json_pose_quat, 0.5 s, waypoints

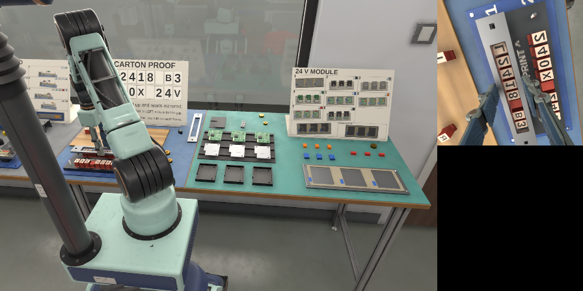R 436 340 58, 0 -1 -100, -100 0 0, 41. Base. Camera -451 -235 746, 80 10 -59, 11 -99 -2
{"arm": {"position": [0.436, 0.340, 0.058], "rotation": [0.003, 0.708, -0.707, 0.002], "gripper": 0.041}, "base": [0.000, 0.000, 0.000]}

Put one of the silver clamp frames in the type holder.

{"arm": {"position": [0.436, 0.340, 0.046], "rotation": [0.005, 0.708, -0.706, 0.006], "gripper": 0.031}}
